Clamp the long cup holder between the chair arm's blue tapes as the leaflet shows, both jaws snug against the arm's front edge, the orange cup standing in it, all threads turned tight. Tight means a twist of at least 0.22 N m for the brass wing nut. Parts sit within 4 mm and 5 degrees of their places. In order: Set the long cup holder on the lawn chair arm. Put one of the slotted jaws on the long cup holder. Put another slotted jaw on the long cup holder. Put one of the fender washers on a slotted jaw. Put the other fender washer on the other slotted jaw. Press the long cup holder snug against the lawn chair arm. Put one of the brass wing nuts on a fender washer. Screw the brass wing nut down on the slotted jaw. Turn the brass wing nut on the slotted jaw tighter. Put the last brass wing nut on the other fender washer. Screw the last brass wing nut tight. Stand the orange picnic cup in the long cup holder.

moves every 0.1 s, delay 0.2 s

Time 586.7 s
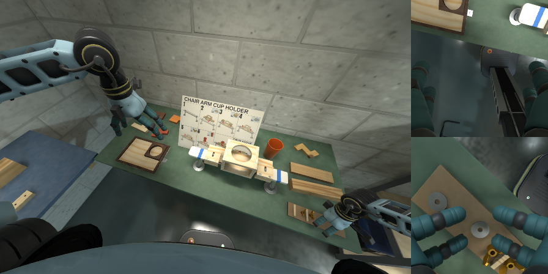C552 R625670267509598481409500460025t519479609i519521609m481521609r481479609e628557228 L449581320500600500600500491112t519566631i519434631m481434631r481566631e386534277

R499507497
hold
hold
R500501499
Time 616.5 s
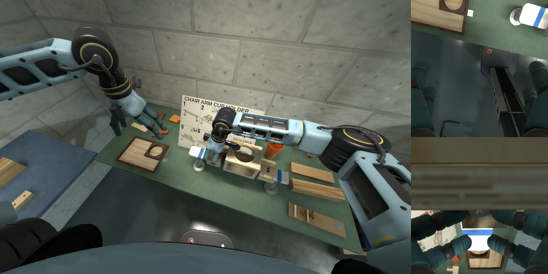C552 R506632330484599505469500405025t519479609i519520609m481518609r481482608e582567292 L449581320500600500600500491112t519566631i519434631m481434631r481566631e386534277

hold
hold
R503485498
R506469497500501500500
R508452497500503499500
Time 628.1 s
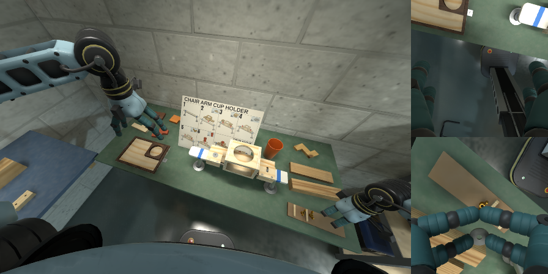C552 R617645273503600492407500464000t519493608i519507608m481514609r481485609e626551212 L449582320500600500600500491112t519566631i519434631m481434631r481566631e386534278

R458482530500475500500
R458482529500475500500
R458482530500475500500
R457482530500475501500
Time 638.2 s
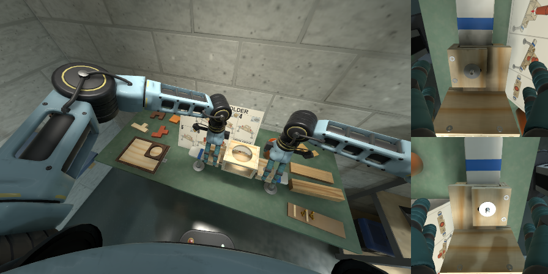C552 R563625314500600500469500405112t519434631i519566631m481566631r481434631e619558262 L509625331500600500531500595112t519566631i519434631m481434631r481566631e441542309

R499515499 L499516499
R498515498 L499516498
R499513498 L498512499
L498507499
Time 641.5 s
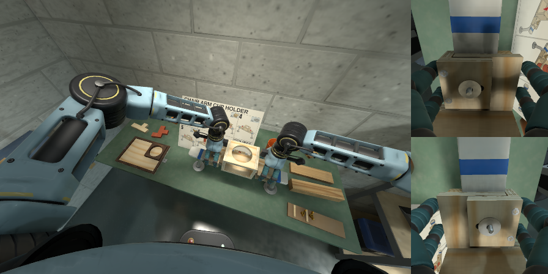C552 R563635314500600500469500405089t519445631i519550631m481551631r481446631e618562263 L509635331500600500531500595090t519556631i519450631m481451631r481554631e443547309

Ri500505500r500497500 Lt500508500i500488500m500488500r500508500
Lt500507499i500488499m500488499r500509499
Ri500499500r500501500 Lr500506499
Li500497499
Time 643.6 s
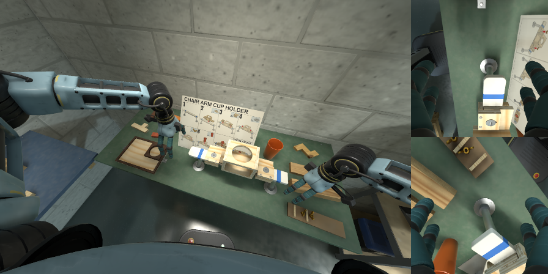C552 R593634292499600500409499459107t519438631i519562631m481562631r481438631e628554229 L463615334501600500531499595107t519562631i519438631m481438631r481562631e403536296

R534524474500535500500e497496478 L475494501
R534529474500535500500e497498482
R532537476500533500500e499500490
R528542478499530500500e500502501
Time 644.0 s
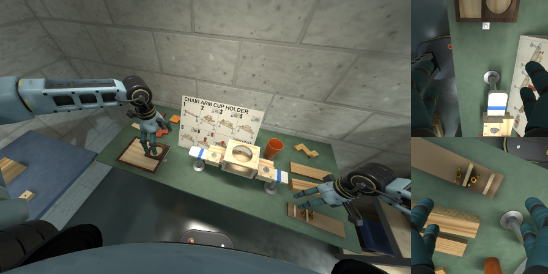C552 R606641283500600500400500501107t519438631i519562631m481562631r481438631e627551219 L451611335501600500531500595107t519562631i519438631m481438631r481562631e394536288

R519541485500522499500e502505510
R510535491500513499500e501507514
R503521496e501505510
R500509498e500503505
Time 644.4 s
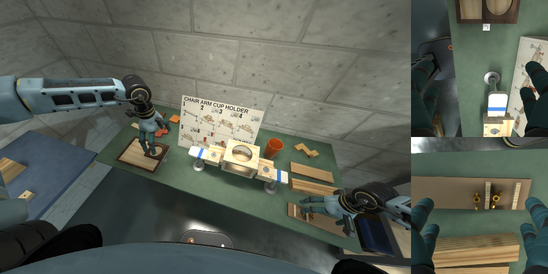C552 R615656276500600500406500535107t519438631i519562631m481562631r481438631e627552218 L450611335500600500531500595107t519562631i519438631m481438631r481562631e393536288

hold
hold
hold
R499502500500501500500t500504500i500495500m500496500r500505500 Lt500495500i500505500m500505500r500495500
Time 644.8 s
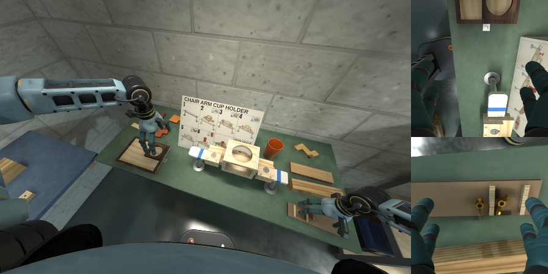C552 R616660276500600500407500537107t519438631i519562631m481562631r481438631e627554220 L450612335500600500531500595107t519562631i519438631m481438631r481562631e393537288

R499505500
R498506500t500504500i500495500 Lt500495500i500505500r500495500
R499506499t500504500i500495500m500496500r500504500 Lt500495500i500505500m500504500r500495500
R498506499t500504500i500495500r500504500 Lt500495500i500505500m500504500r500495500
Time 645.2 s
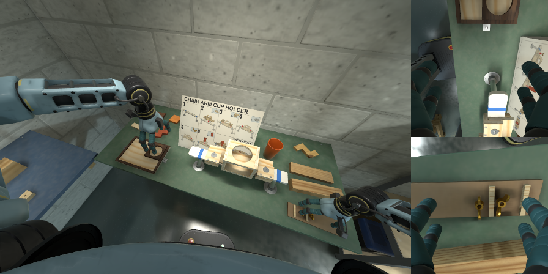C552 R615661276500600500407500538100t519442631i519558631m481559632r481442631e627554221 L450612335500600500531500595099t519558631i519442631m481442631r481558631e393537288

R499507499t500504500i500495500m500496500r500504500 Lt500495500i500505500m500504500
R499507500t500504500i500495500r500504500 Lt500495500i500505500m500504500r500496500
R499507500t500504500i500495500m500497500r500504500 Lt500495500i500505500m500504500r500496500
R499506500t500504500i500495500m500497500r500504500 Lt500495500i500505500m500504500r500495500
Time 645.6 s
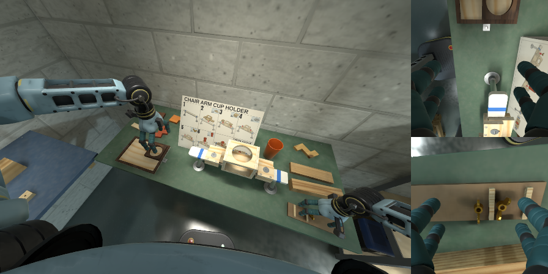C552 R615664276500600500407500538090t519447631i519553631m481555632r481446631e627555223 L450612335500600500531500595088t519552631i519448631m481446631r481553631e393537288

R499506499t500504500i500495500r500504500 Lt500495500i500505500m500504500r500495500
Rt500504500i500495500m500497500r500504500 Lt500495500i500505500m500504500r500495500
Rt500504500i500495500m500497500r500504500 Lt500495500i500505500m500504500r500495500
Rt500504500i500495500m500497500r500505500 Lt500495500i500505500m500504500r500495500
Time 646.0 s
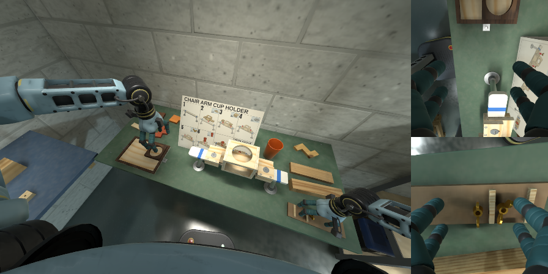C552 R615667276500600500407500538080t519451631i519547631m481552632r481450631e627556225 L450612335500600500531500595077t519546631i519453631m481451631r481548631e393537287

Rt500504500i500495500m500497500 Lt500495500i500505500m500504500r500495500
Rt500504500i500495500m500497500r500505500 Lt500495500i500505500m500504500r500495500
Rt500504500i500495500m500497500r500505500 Lt500495500i500505500m500504500r500495500
Rt500504500i500495500m500497500r500505500 Lt500495500i500505500m500504500r500495500
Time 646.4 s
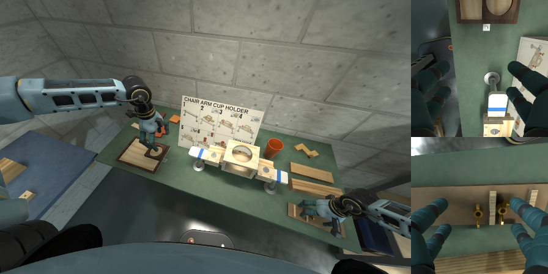C552 R615667276500600500407500538070t519456631i519542631m481549632r481455631e627556225 L450612335500600500531500595065t519540631i519458631m481455631r481543631e393537288

Rt500504500i500495500m500497500r500505500 Lt500495500i500505500m500504500r500495500
Rt500505500i500495500m500497500r500505500 Lt500495500i500505500m500505500r500495500
Rt500505500i500495500m500497500r500505500 Lt500495500i500505500r500495500
Rt500505500i500495500m500496500r500505500 Lt500495500i500505500m500505500r500495500
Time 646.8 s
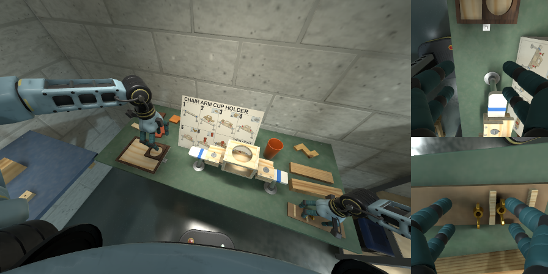C552 R615667276500600500407500538060t519461631i519537631m481546632r481460631e627556225 L450612335500600500531500595054t519534631i519464631m481459631r481538631e393537288

Rt500505500i500495500r500505500 Lt500495500i500505500m500505500r500495500
Rt500505500i500495500m500496500r500505500 Lt500495500i500505500m500505500r500495500
Rt500505500i500495500m500496500r500505500 Lt500495500i500505500m500505500r500495500
Rt500505500i500495500m500496500r500505500 Lt500495500i500505500m500505500r500495500
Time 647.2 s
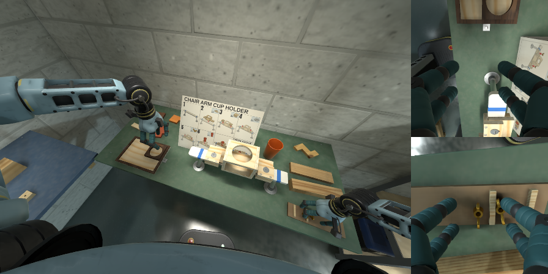C552 R615667276500600500407500538049t519467631i519532631m481543632r481466631e627556225 L450612335500600500531500595043t519528631i519469631m481464631r481533631e393537288

Rt500505500i500501500m500496500r500505500 Lt500495500i500505500m500505500r500495500
R500500499t500506500m500496500r500505500 Lt500495500i500505500m500505500r500495500
Rt500506500i500502500m500496500r500505500 Lt500495500i500505500m500505500r500494500
Rt500506500m500496500r500506500 Lt500495500i500505500m500506500r500494500
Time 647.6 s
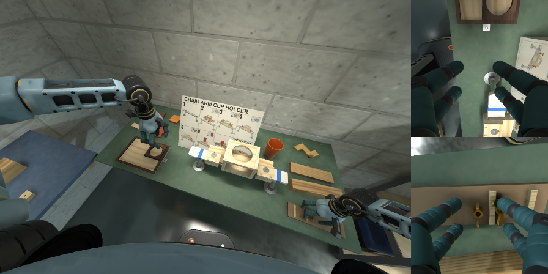C552 R615667276500600500407500538041t519472631i519529631m481539632r481471631e627556225 L450612335500600500531500595032t519522631i519474631m481469631r481527631e393537288

Rt500506500m500495500r500506500 Lt500495500i500505500m500506500r500494500
Rt500506500m500495500r500506500 Lt500495500i500505500m500506500r500494500
Rt500506500m500495500r500506500 Lt500495500i500505500m500506500r500494500
Rt500506500m500495500r500506500 Lt500495500i500505500m500506500r500494500
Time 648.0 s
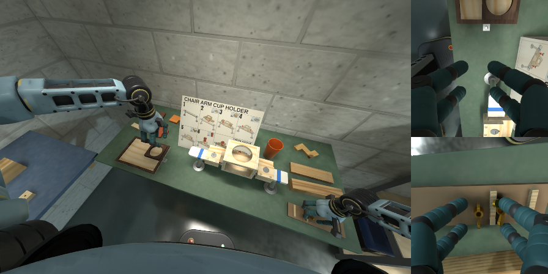C552 R615667276500600500407500538035t519480631i519531631m481534632r481477631e627556225 L450612335500600500531500595020t519516631i519480631m481475631r481521631e393537288

Rt500506500m500494500r500506500 Lt500495500i500505500m500506500r500494500
Rt500506500m500494500r500506500 Lt500495500i500505500m500506500r500494500
Rt500506500m500494500r500506500 Lt500495500i500505500m500506500r500494500
Rt500506500m500494500r500506500 Lt500495500i500505500m500506500r500494500
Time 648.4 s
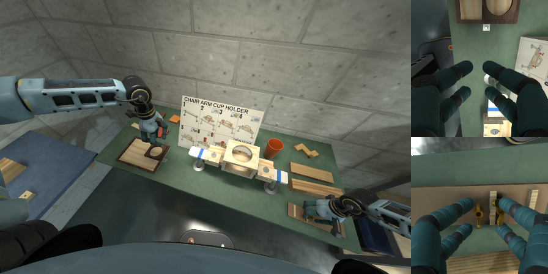C552 R615667276500600500407500538027t519487631i519531631m481529632r481484631e627556225 L450612335500600500531500595009t519510631i519485631m481482631r481514631e393537288

Rt500506500m500494500r500506500 Lt500496500i500505500m500506500r500494500
Rm500493500r500506500 Li500505500m500506500r500494500
Rm500493500r500506500 Li500505500m500506500
Rm500493500r500505500 Li500505500m500506500
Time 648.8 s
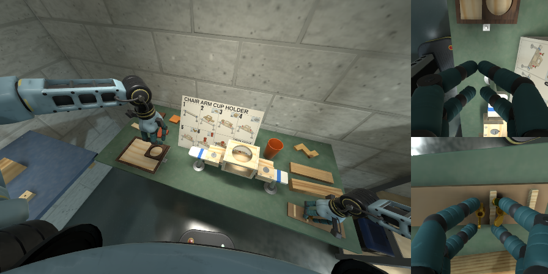C552 R615667276500600500407500538020t519494632i519531631m481522632r481490631e627556225 L450612335500600500531500595000t519505631i519490631m481489631r481508631e393537288

Rt500504498i500495499m500494498r500504498 Lt500497498i500504498m500504498r500496498
Rt500508496i500487497m500488495r500510494 Lt500496498i500506497m500505497r500494497
Rt500512494i500480495m500483492r500516491
Rt500510495i500482495m500483492r500515491 Lt500496498i500506497m500505497r500494497
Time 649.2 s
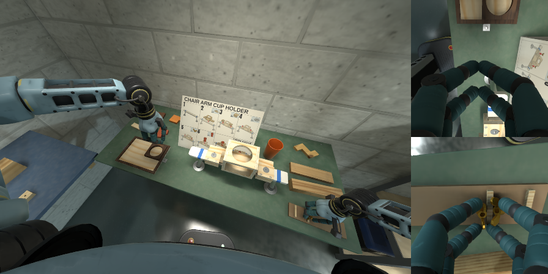C552 R615667276500600500407500538016t519497631i519529631m481516631r481496631e628556225 L450612335500600500531500595000t519505631i519492632m481492632r481505632e393537288

Rt500506498i500489497m500486494r500513494 Lm500505498r500494498
Ri500488497m500484493r500515492
Rt500504498i500488496m500483492r500516491 Lr500495498
Lt500497499
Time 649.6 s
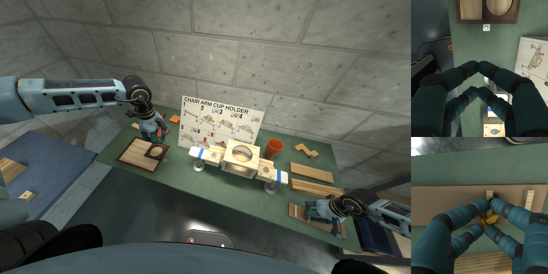C552 R615667276500600500407500538000t519504628i519520629m481513630r481498629e628556225 L450612335500600500531500595000t519505631i519492631m481492631r481504631e393537288

Ri500490497m500484493
Rt500502499i500495499m500492497r500508496 Li500505498m500505498
Rt500499500i500501500m500501500r500499500
Rt500497500i500503500m500502500r500497500
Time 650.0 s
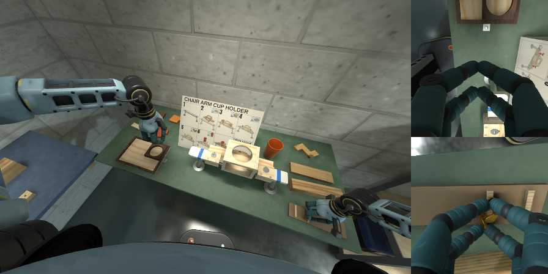C552 R615667276500600500407500538000t519504628i519519629m481513630r481498629e628556225 L450612335500600500531500595000t519505631i519492631m481492631r481504631e393537288

Rt500496500i500505500m500504500r500496500 Lr500496498
Rt500480501i500514501m500512500r500485500 Lt500497499
Rt500475503i500521502m500516501r500479501
Rm500511501r500483501 Lm500504498
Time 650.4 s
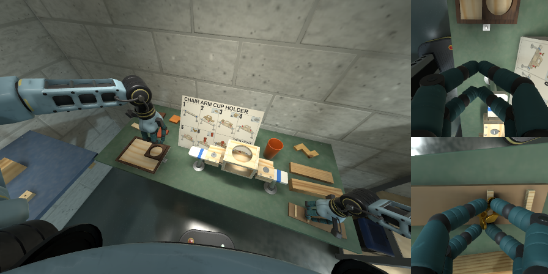C552 R615667276500600500407500538005t519501628i519521629m481516630r481495629e627556225 L450612335500600500531500595000t519505631i519492631m481492631r481504631e393537288

Ri500506501m500502500 Lt500498498i500504498
Ri500496500m500497500
Ri500491500
Rt500499500i500490500
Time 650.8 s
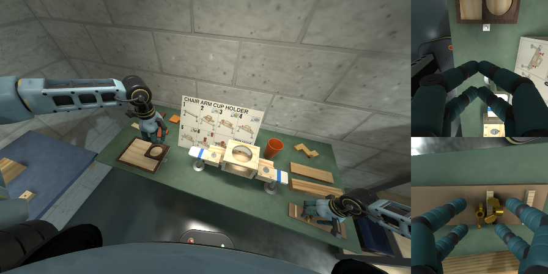C552 R615667276500600500407500538045t519477631i519538631m481527631r481477631e627556225 L450612335500600500531500595000t519505631i519492631m481492631r481504631e393537288

Ri500490500
hold
hold
Lr500497498
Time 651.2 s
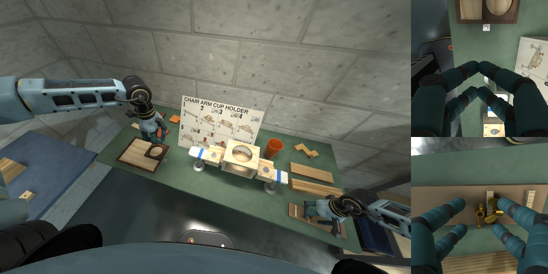C552 R615667276500600500407500538035t519476631i519528631m481524631r481476631e627556225 L450612335500600500531500595000t519505630i519493631m481492631r481504631e393537288

R499499499i500498500
R499498499i500498500 Lm500504498
R499497499 Lt500498499
R500496499
R500495499 Li500503498
R499494500
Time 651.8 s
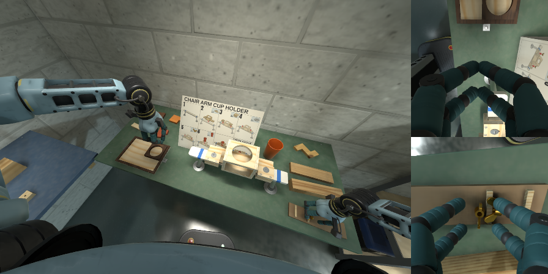C552 R615666276500600500407500538032t519476631i519524631m481524631r481476631e627556225 L450612335500600500531500595000t519505630i519493631m481492631r481505631e393537288

R499492500
R499491500
R499490499
R499489499
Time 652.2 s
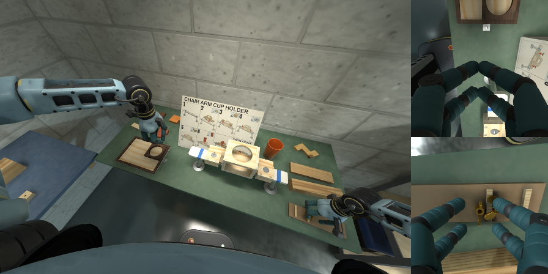C552 R615665276500600500407500538031t519476631i519524631m481524631r481476631e627555224 L450612335500600500531500595000t519505630i519492630m481492630r481505631e393537288

R499489499
R499492499
R500495499
hold
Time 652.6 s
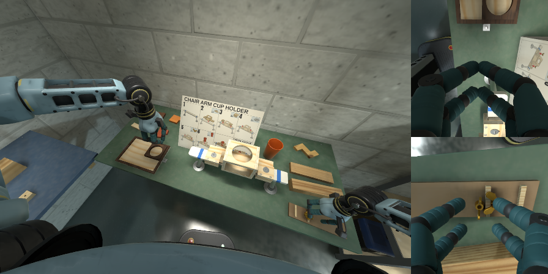C552 R615661276500600500407500538031t519476631i519524631m481524631r481476631e627554221 L450612335500600500531500595000t519505630i519492630m481492630r481505631e393537288

hold
hold
R493499501501494500500t500501500 Lm500503498
R488497503502487499500t500507499i500490498m500490498r500510498
R487497503504476499500t500502500i500499500m500498500r500502500
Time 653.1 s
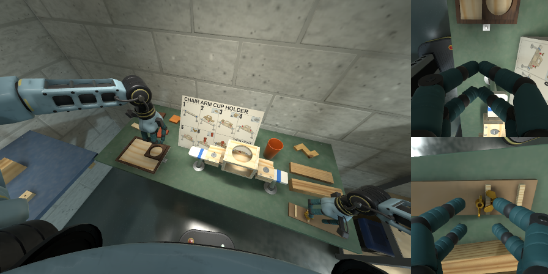C552 R615660276500600500407500538031t519476631i519524631m481524631r481476631e627554220 L450612335500600500531500595000t519505630i519492630m481492630r481505631e393537288

R490497502505467499500t500509497i500487496m500487496r500513496 Lm500503499
R492498500506461500500t500498500i500503501m500503501r500497501
R494498500506459500500
R494498500506459501500t500495502
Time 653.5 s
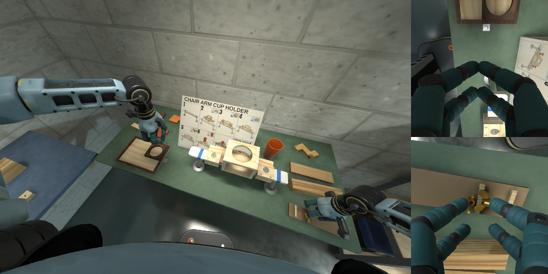C552 R612659277500600504401500514022t519480630i519519630m481519630r481481630e627553220 L450612335500600500531500595000t519505630i519492630m481491630r481505630e393537288

R495498501506459501500
R495499500506459502500
R495499501505459503500
R495498501505459504500e501501498
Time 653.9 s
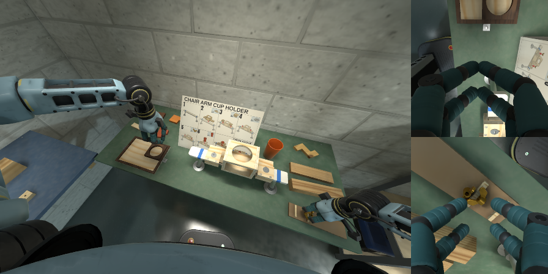C552 R609659278496599510407500463027t519478631i519521631m481522631r481478631e627552218 L450612335500600500531500595000t519505630i519492630m481491630r481505630e393537288

R494498502504460504500e500502501
R492501502504469503500e501504505
R490505502502480502500e501504509
R492505501501490501500e500504507 Lm500504499
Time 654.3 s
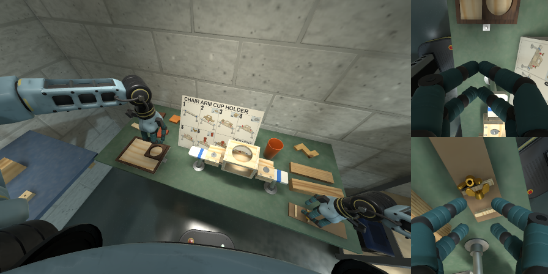C552 R607658279486598511436500423028t519478631i519522631m481522631r481478631e627551218 L450611335500600500531500595000t519505630i519492630m481491630r481505630e393537288

hold
hold
hold
R500501499t500506500i500495500m500495500r500504500
